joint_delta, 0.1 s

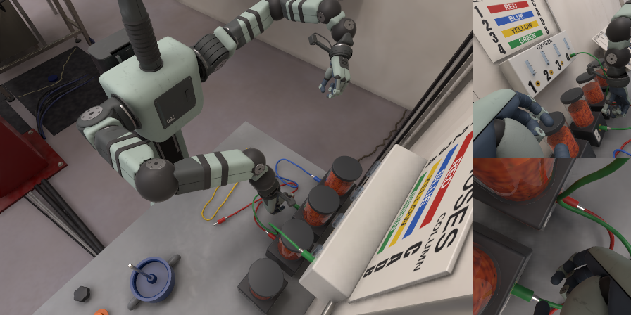R joints 105 9 68 84 56 -7 102, 552 40 67, 40 71 -58, -16 -57 -81, 14, tips 14 21 90, 14 58 91, 5 37 62, -8 34 55. L joints 151 78 46 97 44 -47 -75, 467 303 284, -2 -53 -85, -76 57 -33, 14, tips 14 -21 90, 14 -58 92, 6 -36 63, -8 -34 55. Torso joints 730. Base. Camera 675 -316 861, -38 40 -83, 75 66 -3

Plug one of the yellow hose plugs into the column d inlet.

R505501499508502496491502t500498500i500502500m500500500r500500500 L501500500501501501500500t500500500i500500499m500500499r500500500
